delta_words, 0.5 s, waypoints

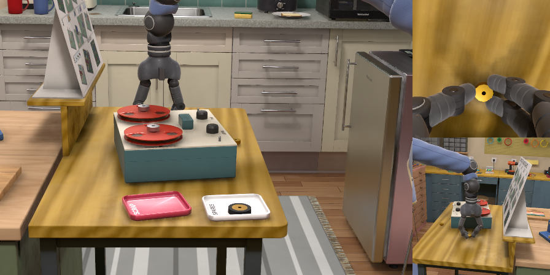R -114 490 1754, 0 100 -1, 98 0 21, 13, tips 0 -19 176, 15 17 178, -15 17 178. Base. Camera 512, 1 29 96, 100 -2 0

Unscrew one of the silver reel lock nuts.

R up 56 tipaway 0 open 16t500492500i500508500m500508500 B500500500
